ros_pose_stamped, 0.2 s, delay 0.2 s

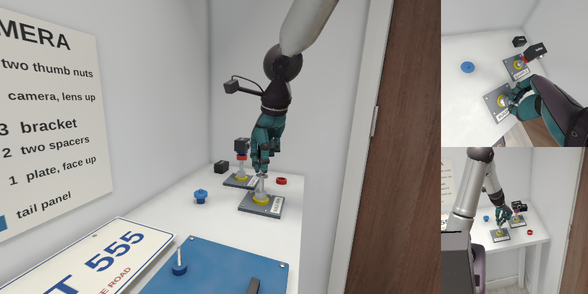R 434 -179 100, -20 24 -95, 62 -71 -31, 7, tips 14 35 124, 24 58 125, 6 58 125, -10 42 56, -22 42 51. Base. Camera 241 272 259, 56 -80 -22, -82 -58 1
pose: {position: {x: 0.4339, y: -0.1793, z: 0.1001}, orientation: {x: -0.924, y: -0.347, z: 0.054, w: 0.150}}
gripper: {position: 0.0074}
thumb: {thumb_x: 0.0141, thumb_y: 0.0352, thumb_z: 0.1241}
index: {index_x: 0.0243, index_y: 0.0576, index_z: 0.1247}
middle: {middle_x: 0.0055, middle_y: 0.0577, middle_z: 0.1245}
ring: {ring_x: -0.0102, ring_y: 0.0418, ring_z: 0.0560}
little: {little_x: -0.0216, little_y: 0.0415, little_z: 0.0510}
base: {forward: 0.0000, left: 0.0000, turn_left: 0.000}

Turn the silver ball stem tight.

pose: {position: {x: 0.4315, y: -0.1786, z: 0.0995}, orientation: {x: -0.976, y: 0.152, z: -0.025, w: 0.153}}
gripper: {position: 0.0000}
thumb: {thumb_x: 0.0169, thumb_y: 0.0521, thumb_z: 0.1182}
index: {index_x: 0.0227, index_y: 0.0513, index_z: 0.1224}
middle: {middle_x: 0.0054, middle_y: 0.0503, middle_z: 0.1211}
ring: {ring_x: -0.0105, ring_y: 0.0421, ring_z: 0.0557}
little: {little_x: -0.0212, little_y: 0.0415, little_z: 0.0509}
